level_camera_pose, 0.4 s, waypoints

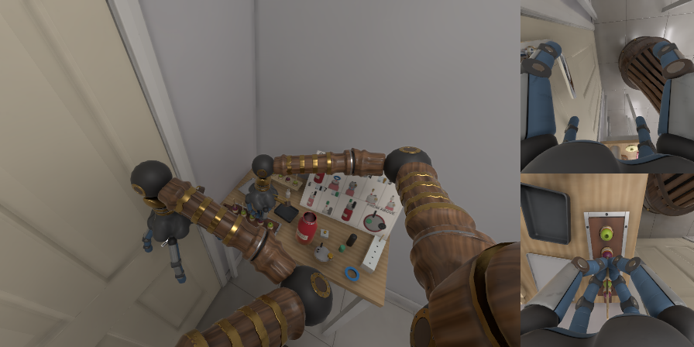R 1 729 518, -3 100 0, -96 -3 -27, 2, tips 0 -10 179, 11 1 179, 0 11 180, -11 0 179. L -240 590 313, 0 100 0, 98 0 19, 195, tips 0 110 179, 110 0 179, 0 -110 179, -110 0 179. Base. Camera 811, 0 68 73, 100 0 0
R500682379497600500404497473002t500500500i500500500m500500500r500500500 L440648328500600500598500519195t500500500i500500500m500500500r500500500 B500500500

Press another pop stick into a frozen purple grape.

R500681379497600500404497473027t500486500i514500500m500513499r486500500
